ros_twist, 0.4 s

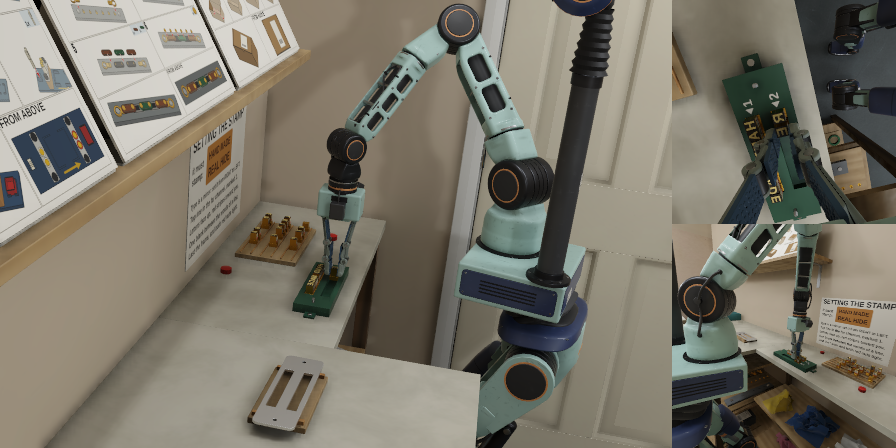R 389 116 875, 0 -1 -100, -98 -22 1, 15. Base. Camera -293 1864 1665, 34 -87 -35, -91 -40 10

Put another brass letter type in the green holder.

twist: {linear: {x: 0.001, y: -0.006, z: -0.014}, angular: {x: 0.00, y: 0.00, z: 0.00}}
gripper: {position: 0.011}
cmd_vel: {linear: {x: 0.000, y: 0.000}, angular: {z: 0.000}}
